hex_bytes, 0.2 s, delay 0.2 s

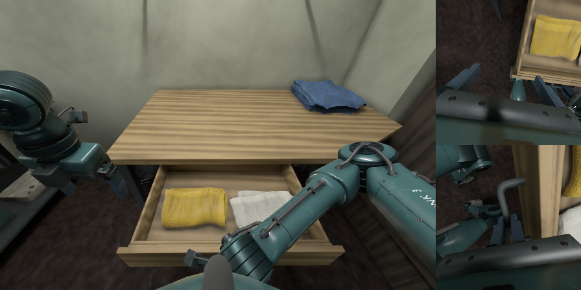R 35 480 108, -1 99 14, -2 -14 99, 12. L -262 292 218, -1 100 8, 100 1 -7, 110. Base. Head 0 38. Camera 1181, 0 61 79, 100 0 0

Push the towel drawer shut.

7FF8EA83476A8017FEF00800800800800800800000800800800800800
